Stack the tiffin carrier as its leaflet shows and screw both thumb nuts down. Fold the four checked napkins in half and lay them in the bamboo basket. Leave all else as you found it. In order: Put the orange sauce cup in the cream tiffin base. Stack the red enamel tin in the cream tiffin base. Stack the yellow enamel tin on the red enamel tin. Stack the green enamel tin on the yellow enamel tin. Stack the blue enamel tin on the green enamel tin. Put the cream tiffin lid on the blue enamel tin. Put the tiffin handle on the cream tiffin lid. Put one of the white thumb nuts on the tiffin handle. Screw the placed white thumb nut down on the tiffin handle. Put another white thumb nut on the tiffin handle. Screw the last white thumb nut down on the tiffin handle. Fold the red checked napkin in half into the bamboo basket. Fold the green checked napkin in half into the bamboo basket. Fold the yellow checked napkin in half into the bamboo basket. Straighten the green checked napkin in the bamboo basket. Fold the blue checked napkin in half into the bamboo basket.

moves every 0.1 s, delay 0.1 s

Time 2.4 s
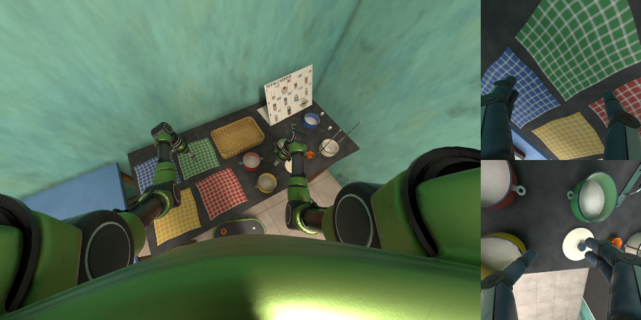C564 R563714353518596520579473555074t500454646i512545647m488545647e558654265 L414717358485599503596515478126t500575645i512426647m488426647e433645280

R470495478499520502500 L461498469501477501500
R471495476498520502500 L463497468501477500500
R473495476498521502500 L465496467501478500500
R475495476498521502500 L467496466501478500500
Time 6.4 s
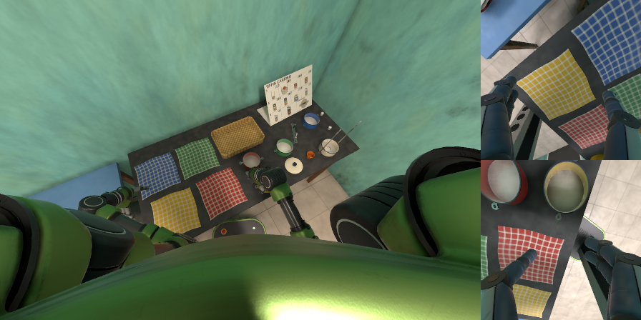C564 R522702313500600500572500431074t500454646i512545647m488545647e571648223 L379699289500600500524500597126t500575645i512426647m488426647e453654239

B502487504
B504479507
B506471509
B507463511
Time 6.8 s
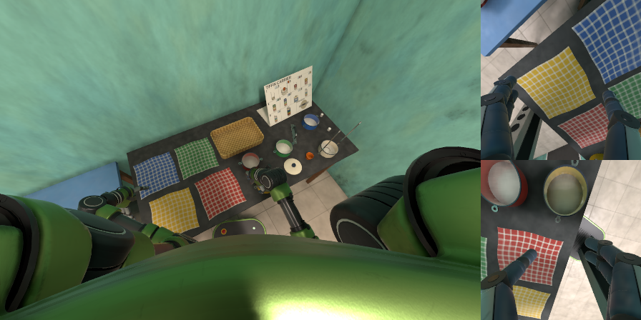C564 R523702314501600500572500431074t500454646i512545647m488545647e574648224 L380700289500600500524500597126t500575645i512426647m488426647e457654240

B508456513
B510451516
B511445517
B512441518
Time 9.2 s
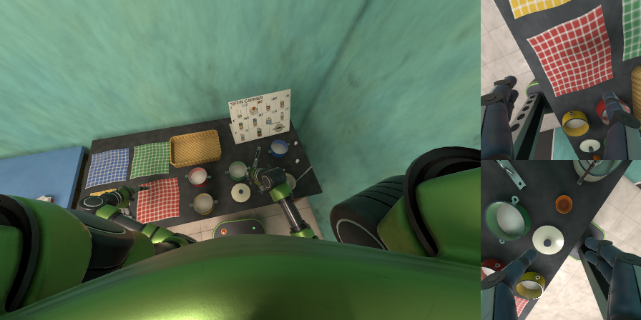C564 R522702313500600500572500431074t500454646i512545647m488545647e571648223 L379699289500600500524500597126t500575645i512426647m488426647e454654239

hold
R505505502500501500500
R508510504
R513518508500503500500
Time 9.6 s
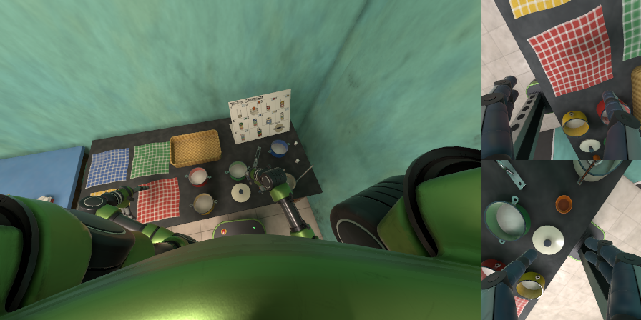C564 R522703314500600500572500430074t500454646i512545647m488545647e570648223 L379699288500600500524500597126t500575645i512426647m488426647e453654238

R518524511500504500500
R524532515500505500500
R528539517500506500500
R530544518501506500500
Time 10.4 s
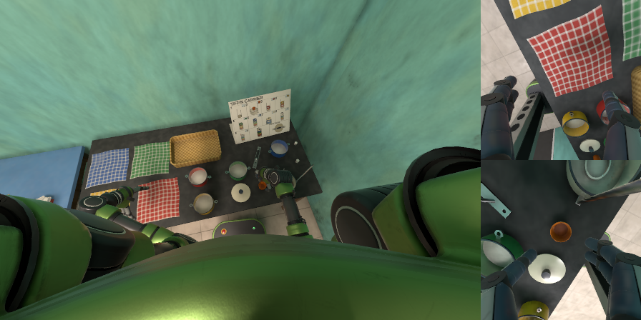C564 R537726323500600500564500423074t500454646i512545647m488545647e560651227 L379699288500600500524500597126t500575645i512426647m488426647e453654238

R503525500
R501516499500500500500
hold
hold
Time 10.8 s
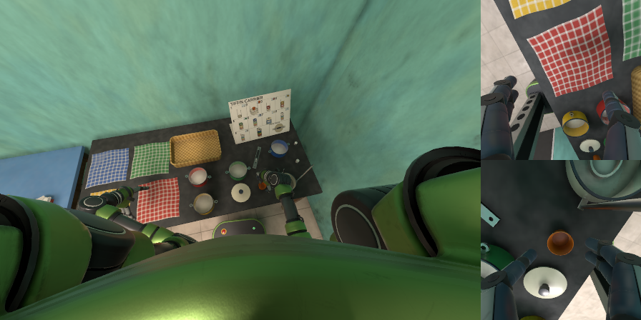C564 R538734323500600500563500423074t500454646i512545647m488545647e560651229 L379699288500600500524500597126t500575645i512426647m488426647e453654238

hold
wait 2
R500502500t500504500i500496500m500496500
R500506500t500506500
R500511500t500503500i500497500m500497500
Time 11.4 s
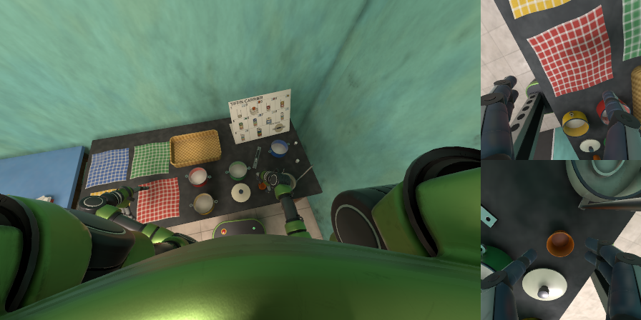C564 R537735323500600500564500423069t500457646i512542647m488542647e560651229 L379699288500600500524500597126t500575645i512426647m488426647e453654239

R500515500t500507499i500494499m500494499
R500517500t500499500i500499500m500499500
R500517499t500499500
R500515499i500502500m500502500
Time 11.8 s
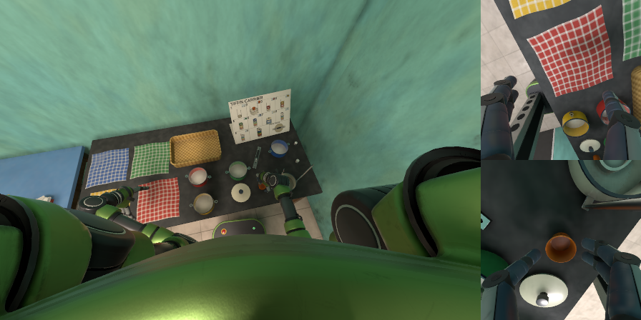C564 R537740323500600500563500423064t500459646i512540647m488540647e560652231 L379699288500600500524500597126t500575645i512426647m488426647e453654238

R500512499
hold
R500503500
hold
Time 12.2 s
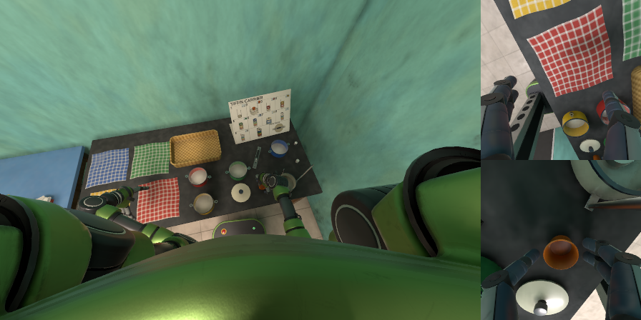C564 R537743323500600500564500423065t500458646i512541646m488541646e560652232 L379699288500600500524500597126t500575645i512426647m488426647e453654238

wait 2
Rt500505500i500495500m500495500
hold
Rt500505500i500495500m500495500
Rt500505500i500495500m500495500
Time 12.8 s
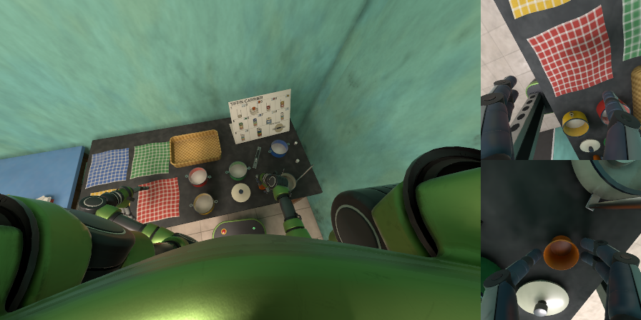C564 R537744324500600500564500423057t500463646i512537646m488537646e560652232 L379699288500600500524500597126t500575645i512426647m488426647e453654238

Rt500505500i500495500m500495500
Rt500505500i500495500m500495500
Rt500505500i500495500m500495500
Rt500505500i500495500m500495500
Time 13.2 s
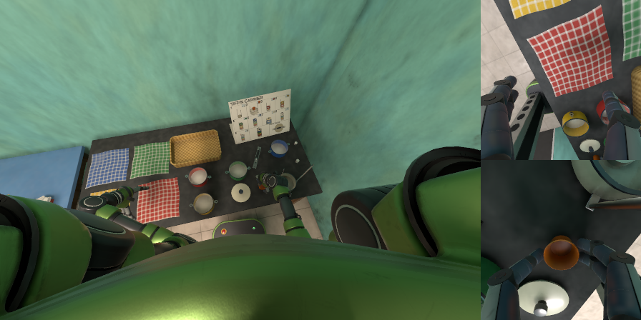C564 R537744324500600500564500423046t500469646i512531647m488531647e560652232 L379699288500600500524500597126t500575645i512426647m488426647e453654238

Rt500505500i500495500m500495500
Rt500502500i500495500m500495500
Rt500503499i500498499m500498499
Rt500508498i500495499m500495499
Rt500513496i500492498m500492498
Rt500514496i500491498m500490498
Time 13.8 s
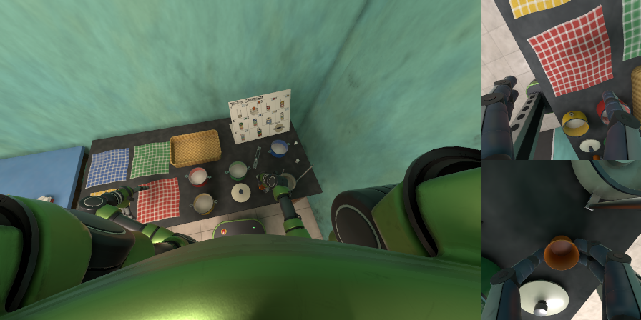C564 R537744324500600500564500423040t500472645i512528646m488528647e560652232 L379699288500600500524500597126t500575645i512426647m488426647e453654238

Ri500490497m500489497
hold
hold
R500493499i500490498
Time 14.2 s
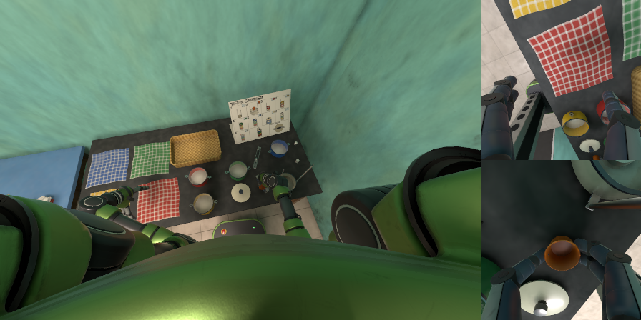C564 R537744323500600500564500423038t500473645i512528646m488528646e560652232 L379699288500600500524500597126t500575645i512426647m488426647e453654238

R500486499501500499500
R500475499
R500466499
R500456498500499500500
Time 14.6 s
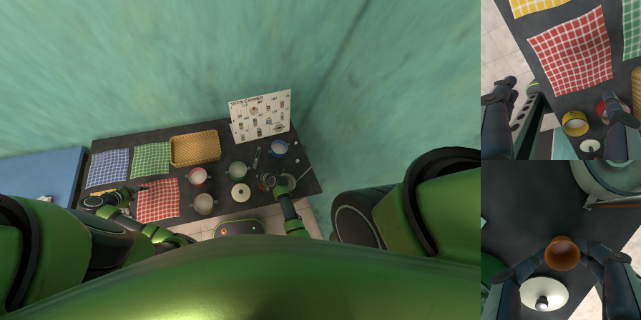C564 R537738324501600501564500423038t500473645i512528646m488528646e560651229 L379699288500600500524500597126t500575645i512426647m488426647e453654238

R500447497
R500442497500498500500
R500440496
R499439497500498500500
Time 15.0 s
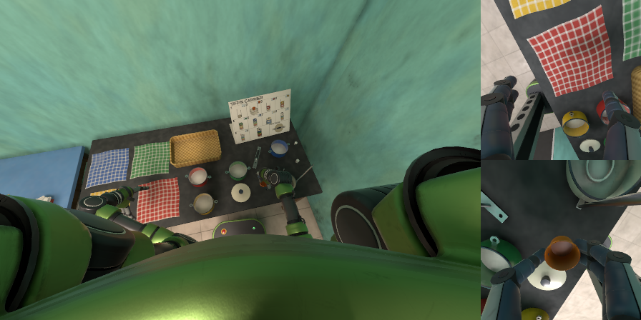C564 R537722323500600501565500424038t500473645i512528646m488528646e561650225 L379699288500600500524500597126t500575645i512426647m488426647e453654239

R500439496499498500500
R502440495
R506442493499498500500
R513446490
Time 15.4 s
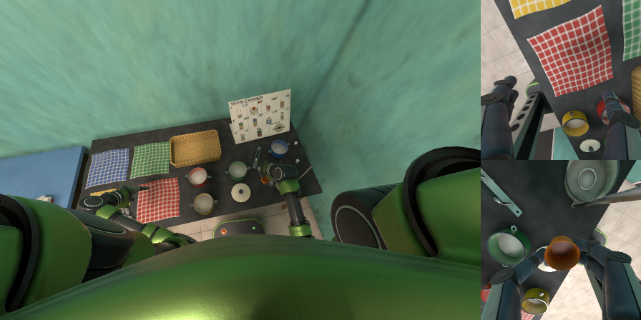C564 R537702322500600501566500425038t500473645i512528646m488528646e561649223 L379699288500600500524500597126t500575645i512426647m488426647e453654239

R519449486
R526452482500499500500
R532455480
R536458480500499500500
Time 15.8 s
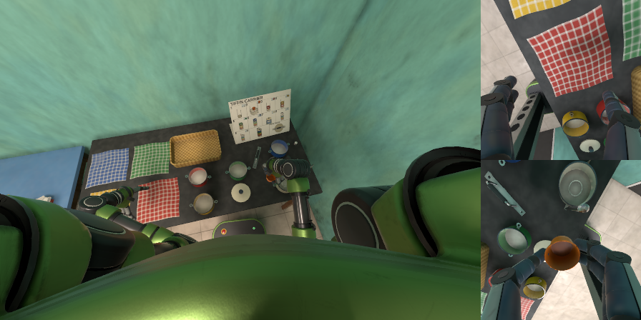C564 R543685317500600501567500426038t500473645i512528646m488528646e557648219 L379699288500600500524500597126t500575645i512426647m488426647e453654238

R537462483
R537469492499498499500
R538477504499498499500
R538488518499497499500
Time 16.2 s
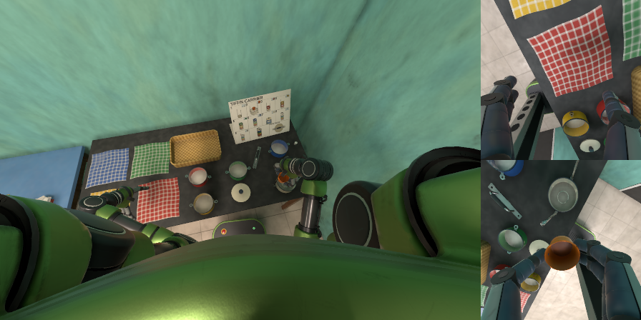C564 R555673313500600501568501427038t500473645i512528646m488528646e549649223 L379699289500600500524500597126t500575645i512426647m488426647e453654239

R537498529
R534509534500498500500
R530519532500498500500
R524531525
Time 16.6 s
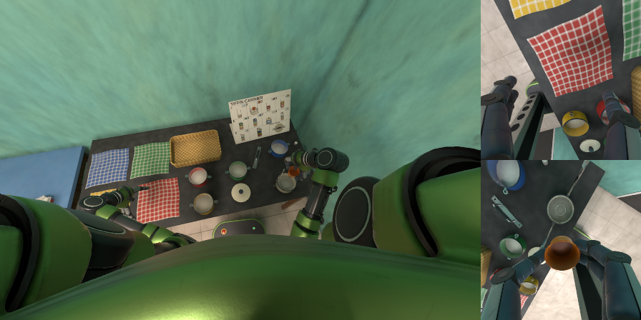C564 R566673322500600500570500429038t500473645i512528646m488528646e550653237 L379699288500600500524500597126t500575645i512426647m488426647e453654238

R518540516
R512549508
R508555502500499499500
R506559499
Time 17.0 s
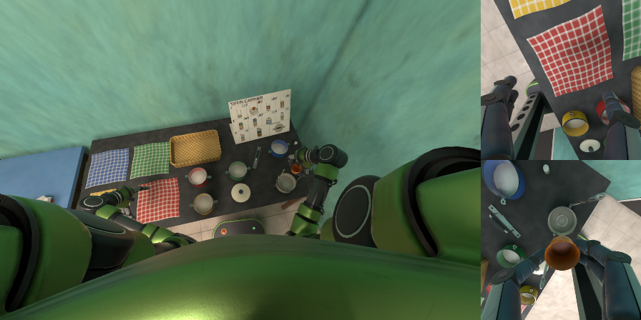C564 R572686328500600500571500429038t500473645i512528646m488528646e550653239 L379699288500600500524500597126t500575645i512426647m488426647e453654238

R505560499
R504560499
R504560499501500500500
R503560498
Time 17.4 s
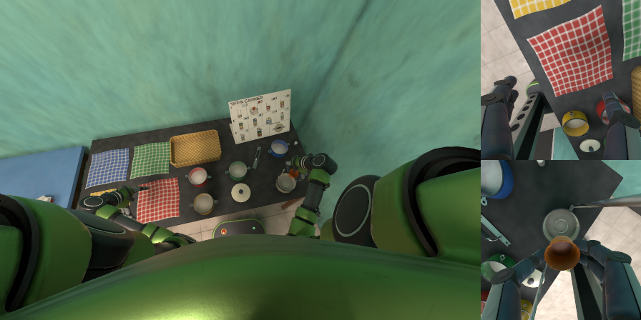C564 R574706328501600499572499430038t500473645i512528646m488528646e549653238 L379699288500600500524500597126t500575645i512426647m488426647e453654238

R502559498
R500554499
R500547499
R500536499
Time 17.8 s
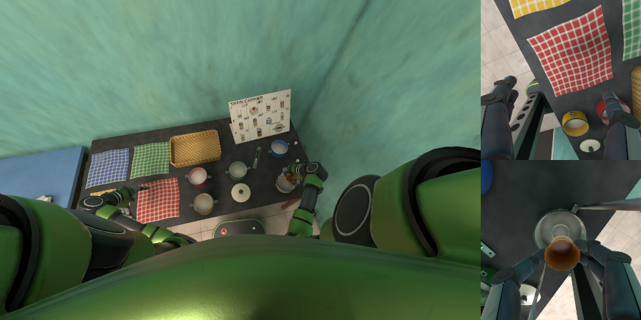C564 R574725328500600500571500430038t500473645i512528646m488528646e550653239 L379699288500600500524500597126t500575645i512426647m488426647e453654238

R501527499
R501516499
R500508499
hold
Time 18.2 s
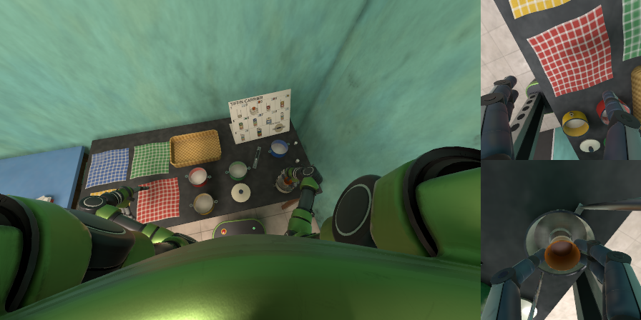C564 R574734328500600500571500430038t500473645i512528646m488528646e551653241 L379699288500600500524500597126t500575645i512426647m488426647e453654238

hold
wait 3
R500502500
R500504501
R500505501
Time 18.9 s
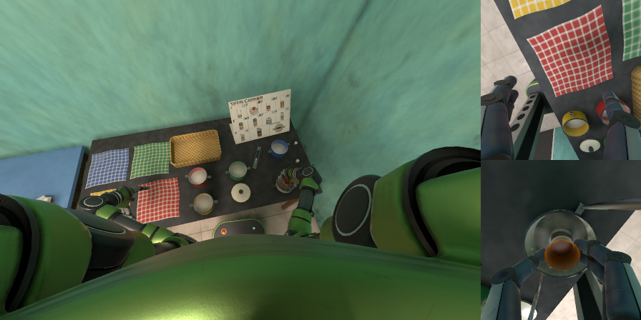C564 R574735328501600500571500430038t500473645i512528646m488528646e551654241 L379699288500600500524500597126t500575645i512426647m488426647e453654238

R500506501
R500507500
R500507500
R500507500
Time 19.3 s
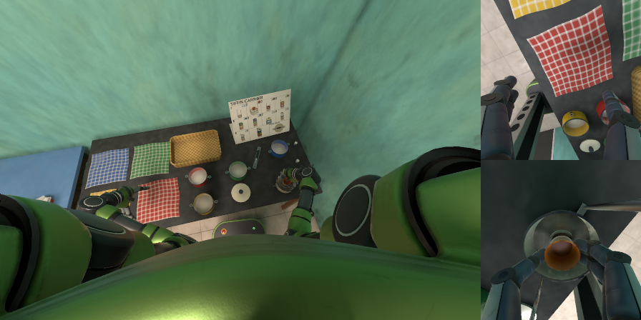C564 R574737328501600500572500430038t500473645i512528646m488528646e551654242 L379699288500600500524500597126t500575645i512426647m488426647e453654238

R500507499
R500507499
R500507499
R500506499
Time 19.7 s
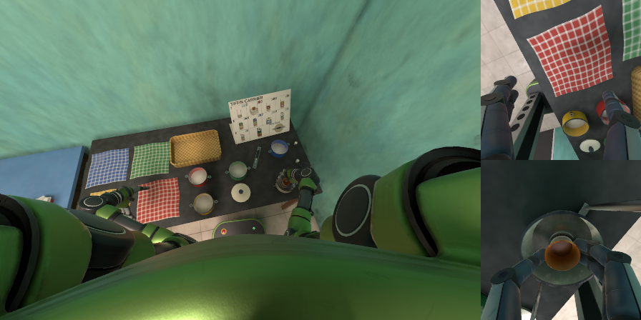C564 R574739328501600500571500430038t500473645i512528646m488528646e552654243 L379699288500600500524500597126t500575645i512426647m488426647e453654238

R500506499
R501505499
R501504499
R500504499
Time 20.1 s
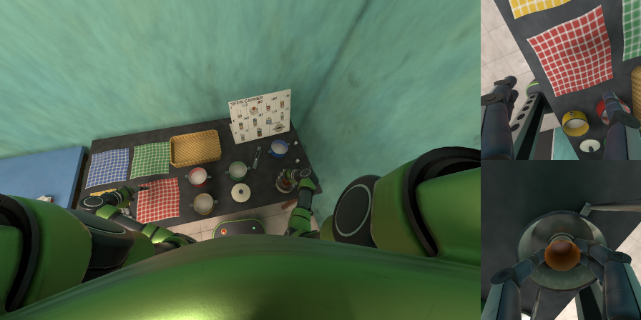C564 R574741328501600500571500430038t500473645i512528646m488528646e552654243 L379699288500600500524500597126t500575645i512426647m488426647e453654238

R500504499
R500504500
R500504500
R500505500
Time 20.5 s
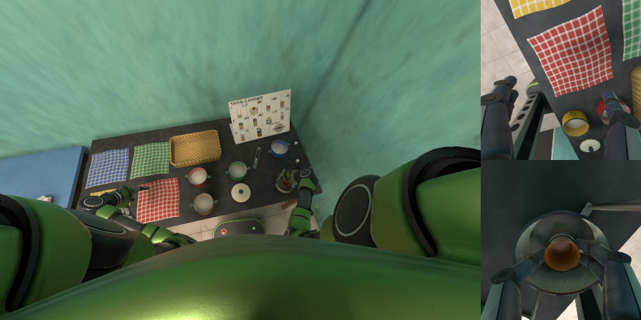C564 R574742328501600500571500430038t500473645i512528646m488528646e552654244 L379699288500600500524500597126t500575645i512426647m488426647e453654239

R500499499
Rt500511498i500489498m500489498
hold
hold
